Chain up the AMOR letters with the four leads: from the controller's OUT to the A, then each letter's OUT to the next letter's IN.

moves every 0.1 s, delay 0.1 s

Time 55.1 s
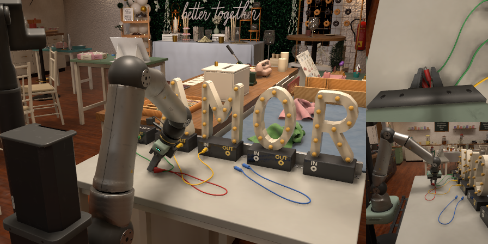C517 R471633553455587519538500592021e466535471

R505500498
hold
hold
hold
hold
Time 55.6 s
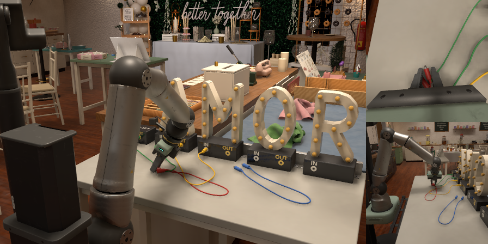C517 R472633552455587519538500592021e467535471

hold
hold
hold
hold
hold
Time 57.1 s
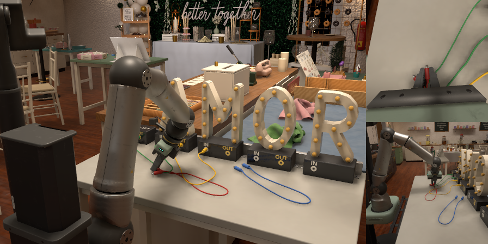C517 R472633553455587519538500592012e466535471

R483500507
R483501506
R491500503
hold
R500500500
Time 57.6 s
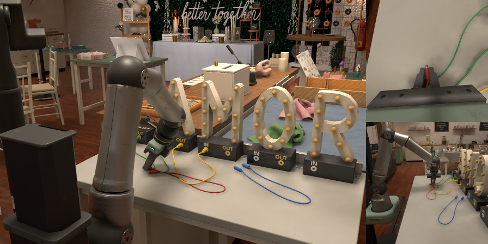C517 R465633555455587519538500592012e465535471

hold
R500500500500500500510
R500500500500500500507
hold
hold
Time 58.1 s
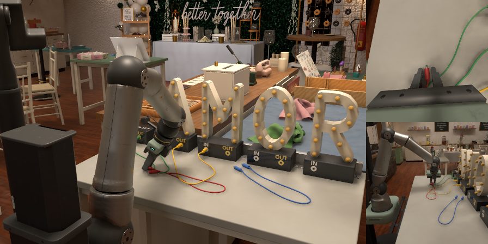C517 R465633555455587519538500592019e465535471

R501500500
R504500498
R506500498
R504500499
hold
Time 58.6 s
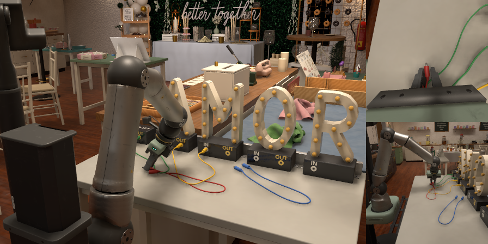C517 R467633555455587519538500592019e465535471

hold
hold
R500500500500500500481
hold
hold
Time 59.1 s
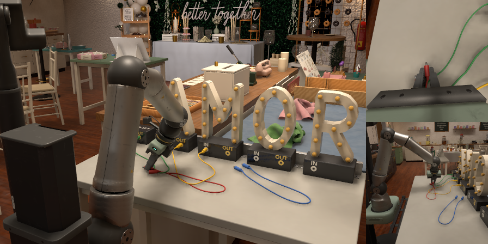C517 R467633555455587519538500592012e465535471

hold
R500497500500501500500
R501488500500504500500
R503479500500508500500
R507475500500513500500
R512476501500517500500
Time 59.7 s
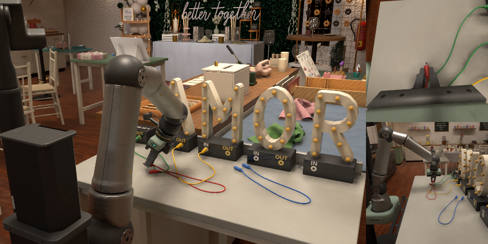C517 R468627555457587523547500588012e462534466

R519483502500518500500
R525491503500518500500
R528495503500518500500
R529497503500518500500
R529499503500518500500
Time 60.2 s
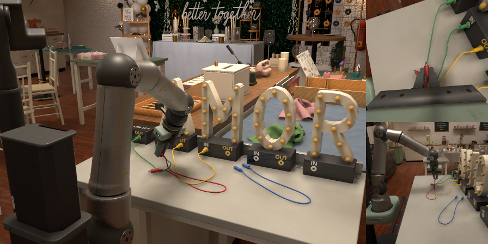C517 R480620556467587536574500567012e461533461

R529500503500518500500
R529500503500518500500
R529500503500518499500
R529500503500518499500
R529500503500518500500
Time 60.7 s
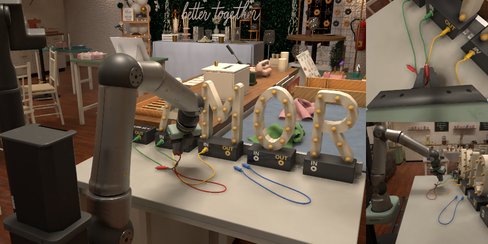C517 R496620557482587545593500538012e462533461

R529500503500517500500
R529500502500517500500
R529501502500518500500
R529501503500518499500
R528501503500518499500
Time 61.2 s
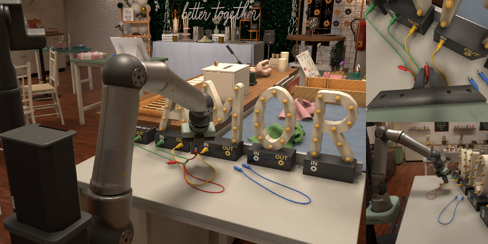C517 R513620559497587549600501504012e465533464

R528502503500518500500
R529503503500518500500
R529504503500518500500
R527507504500518500500
R525511505500517499500
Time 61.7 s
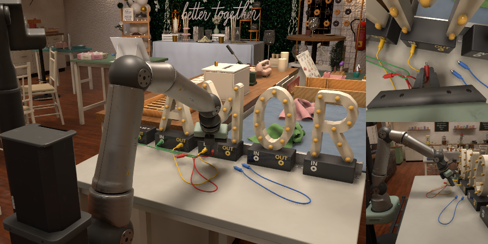C517 R528622561514587547595501470012e468535470

R519513507500514499500
R512512508500510500500
R506508505500505500500
R502502501
hold
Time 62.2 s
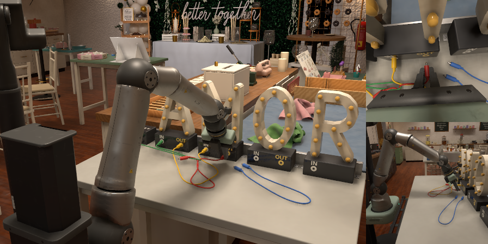C517 R536627564523587543588501452012e470537476

hold
hold
hold
R503500505
R505501509
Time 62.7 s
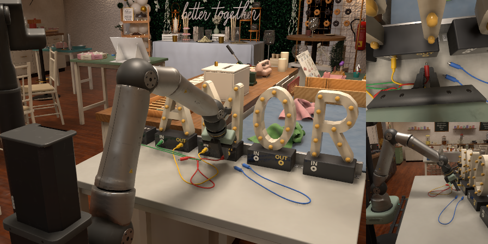C517 R536627564523587543588501452012e470538476

R505501510e501504512
R504500508e500504510
R504500508
R505500507
R505501508
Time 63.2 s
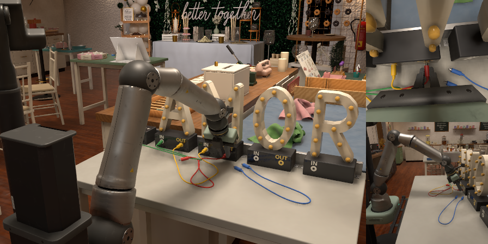C517 R538627568523588543588501452012e471540481

R505501508
R506501509
R505501507
R504501507
hold
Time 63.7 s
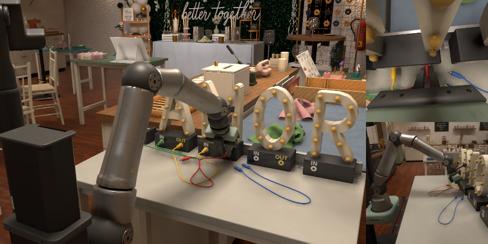C517 R539627570522588542588501452012e472541482

hold
R502501503
R500501499
R500501498
hold
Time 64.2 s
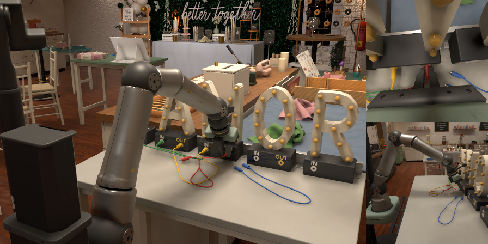C517 R539627570523587543588501452012e472540481

hold
R499500498499501500514
hold
hold
R500501500
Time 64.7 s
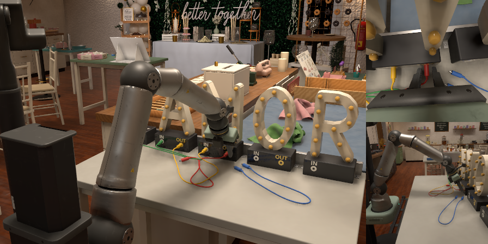C517 R539627569524587543587500451026e471540481

R498496498500499500500
R495486493
R493481491499495501500
R493484493498488501500
R493489495498483501500
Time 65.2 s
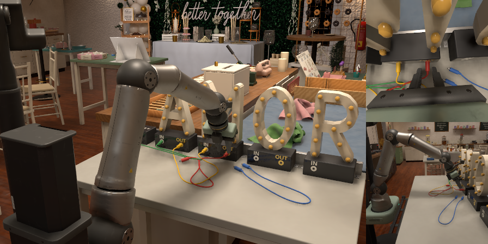C517 R536621566519588543592500460026e470538476

R490490496499481501500
R488493498498481500500
R487497499498482500500
R486501501498482501500
R486502501498481500500
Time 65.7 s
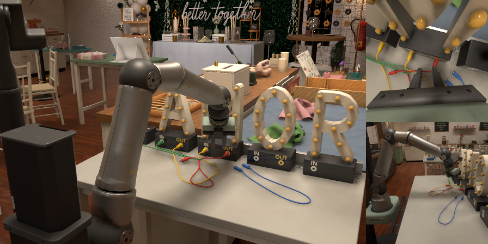C517 R530618565502590544600500494026e472537474

R486502502498481500500
R486502501498482500500
R486502501498482500500
R485501501498482500500
R486501502498482499500
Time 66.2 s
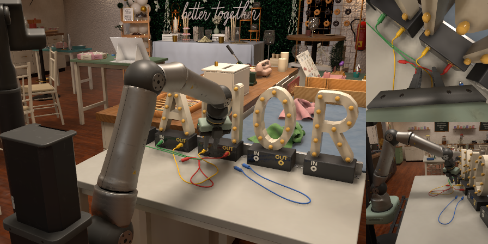C517 R522619566488591539595500530026e475539475

R486501502498482499500
R486501502498481499500
R486501501498481499500
R486501501498482499500
R486501502499482499500
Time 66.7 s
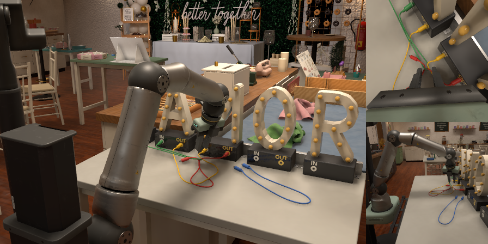C517 R514619567478593529579500562026e477540479

R485502502499482499500
R486502501499482499500
R486503501499482498500
R486504502499482498500
R486503502499482498500
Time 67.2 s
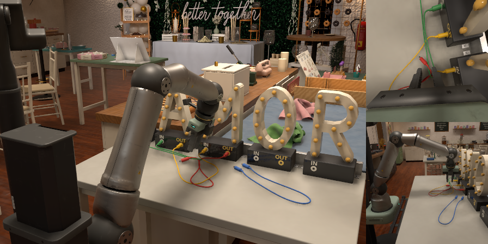C517 R506621568472594518552499585026e478542482

R486504502499482498500
R486505501499481498500
R486505502499481498500
R487504501499482498500
R487505502500482498500
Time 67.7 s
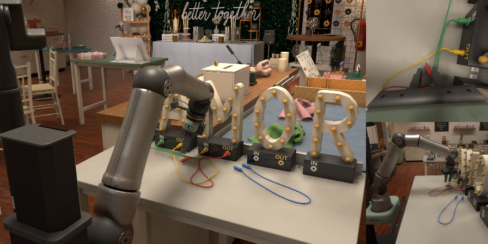C517 R498623569472596506519499598026e478544486

R490504501500486499500
R495502500
R499500500500499500500
R500500500
hold
R498505499500499499495
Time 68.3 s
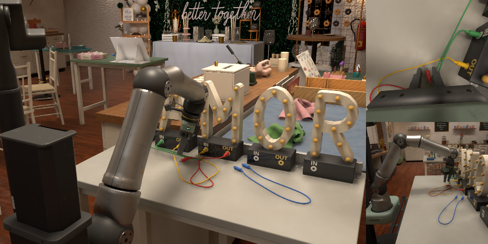C517 R495624569472596502506499600026e478544487

R495513498500496498500
R495516499500495499500
R498514499
R501510499
R503504500
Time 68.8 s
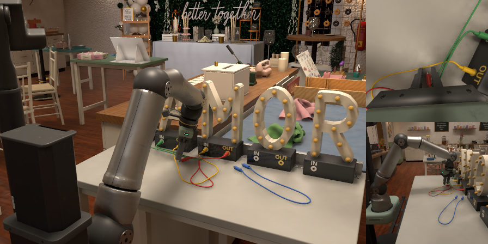C517 R494631568473596501501499600021e479545488

R507502501
R511501501
R513501502
R513501501
R510501501
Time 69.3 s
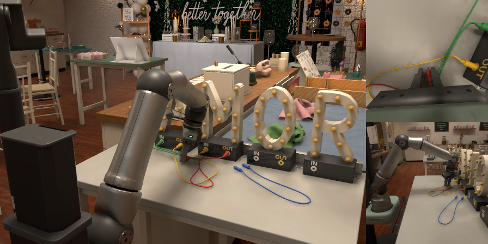C517 R499632569473596501501499600021e481547490

hold
hold
hold
hold
R502502500
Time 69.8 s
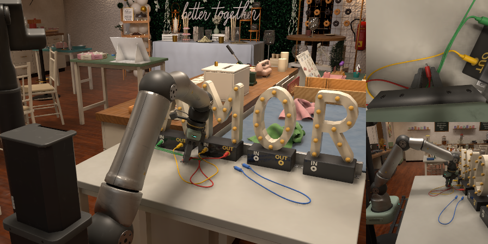C517 R501632569473596501501499600021e482547490

R503503501
hold
R501500500
hold
hold
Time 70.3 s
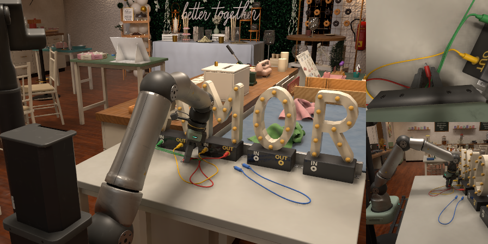C517 R501633569473596501501499600021e482548490

hold
R500500500500500499479
hold
hold
hold
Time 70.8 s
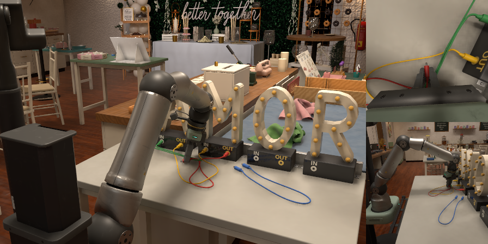C517 R501633569474597501501499600012e482547490

R500499500
R501491499500504501500
R502482499500509502500
R504478499500513502500
R506479498500517503500
R511482495500518503500
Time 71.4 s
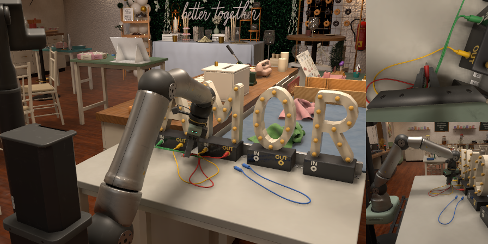C517 R502625569472596505517499599012e481545487

R516487494501519503500
R519493493501519503500
R520496492501518503500
R521499492501518503500
R520499492502519502500
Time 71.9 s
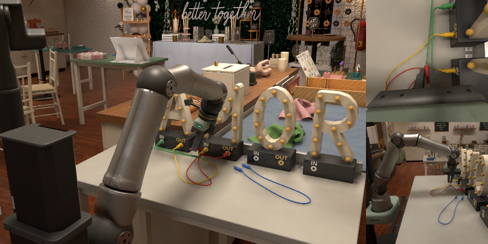C517 R512620565470594518551500586012e481543481

R521499492502519502500
R521499492502518502500
R521500493502518502500
R521500492502519502500
R520500492502519502500
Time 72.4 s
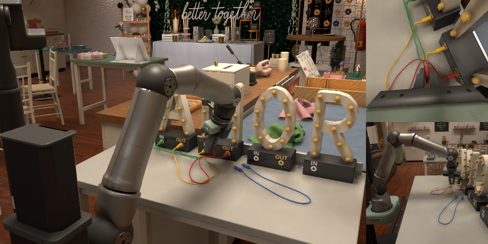C517 R524620561475592531578500562012e481541476

R521500492503518502500
R521500492503518501500
R521500492503519501500
R521500492503519501500
R521501492502518501500
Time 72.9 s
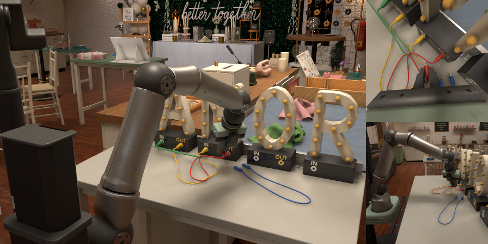C517 R535620556486589544595500530012e480539472

R521501492502518500500
R521501492503519500500
R521502492503519500500
R521503492503518500500
R520504493503518499500
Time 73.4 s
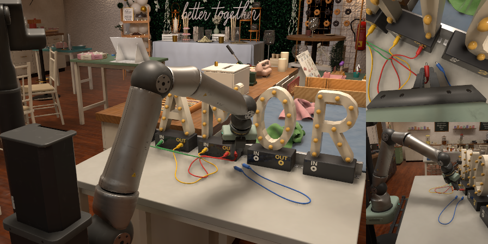C517 R547621552502586551600501495012e479538469

R520505492503519499500
R519507494503519499500
R518510496503518499500
R516513500502516499500
R512513504502513499500e500503512
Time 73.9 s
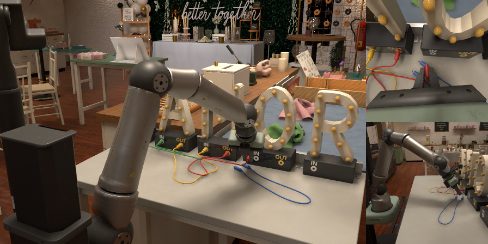C517 R557625549521583551592501461012e479538470

R506509504501508499500
hold
hold
hold
hold
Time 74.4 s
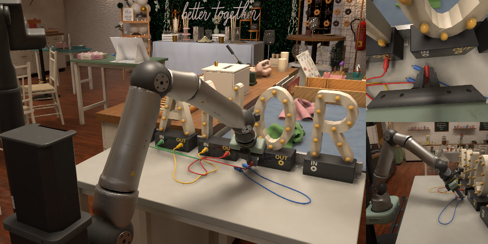C517 R560628550527582550588501452012e479539473

R504499507
R508499513
R507501512
R505500509
R504499508
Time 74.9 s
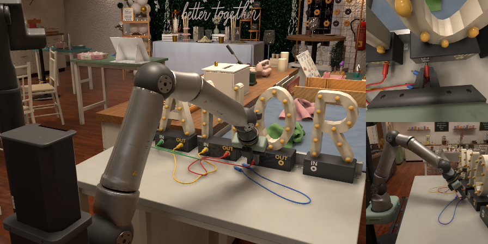C517 R562628554527582550588501452012e481541477

R505499507
R505499508
R506499509
R506499510
R506500508
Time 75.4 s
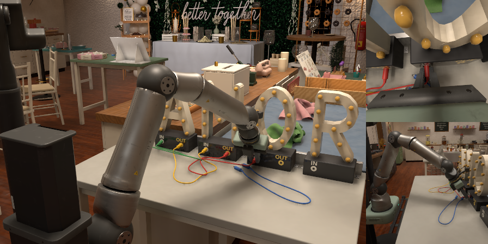C517 R563628556526583549588501452012e482542479

R506500509
hold
hold
R503501504
R500501499
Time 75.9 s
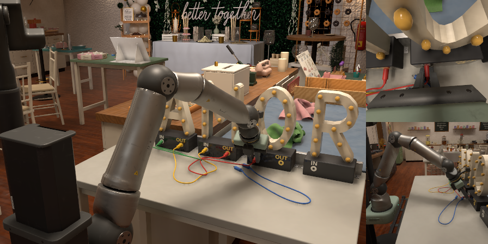C517 R563628557526583549588501452012e482542479

R499501498
hold
hold
R499501499499500500514
hold
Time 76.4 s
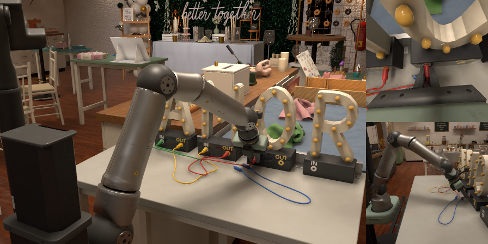C517 R563628556527582550588500452026e482541478

hold
hold
R499496497
R497488491
R496485487499496501500
R496488488498489502500
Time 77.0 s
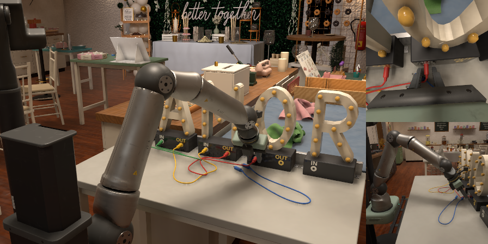C517 R562625554527582550588500453026e480540475

R498492489496484502500
R499494488495483502500
R500497487495483502500
R502499486496483501500
R503502486496484500500
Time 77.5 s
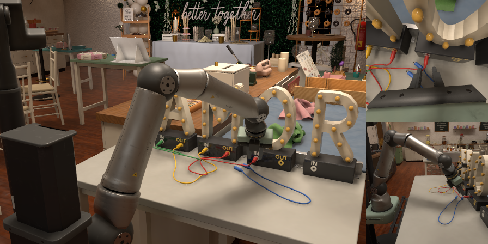C517 R561621547509587548598500481026e485540472

R503504487495484500500
R503507489495483500500
R503509490495483500500
R501511494495484500500
R500513499496484499500
